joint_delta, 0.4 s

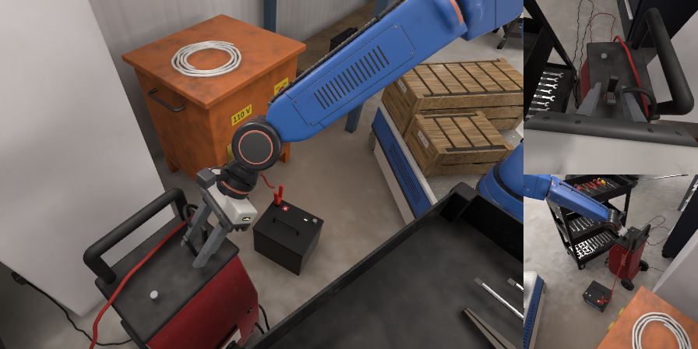R joints 80 39 87 36 22 129, 495 -1023 555, 32 -53 -79, -86 -51 0, 46. Camera 801 -895 1122, -67 3 -74, 6 100 -1

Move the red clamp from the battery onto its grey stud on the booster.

R504477516495507503500
